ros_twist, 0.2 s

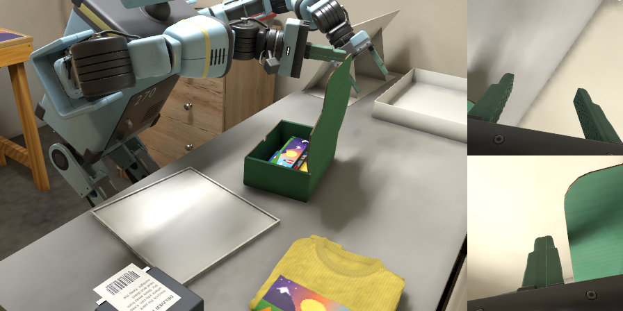R 664 -102 326, 96 27 -8, -8 -1 -100, 0. L 695 179 192, 71 -17 -69, 71 19 68, 72. Base. Camera 859 -1009 591, -37 79 -49, 90 44 3

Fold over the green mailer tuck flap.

right_twist: {linear: {x: 0.000, y: 0.000, z: 0.000}, angular: {x: 0.00, y: 0.00, z: 0.00}}
right_gripper: {position: 0.000}
left_twist: {linear: {x: 0.000, y: 0.000, z: 0.000}, angular: {x: 0.00, y: 0.00, z: 0.00}}
left_gripper: {position: 0.072}
cmd_vel: {linear: {x: 0.000, y: 0.000}, angular: {z: 0.00}}
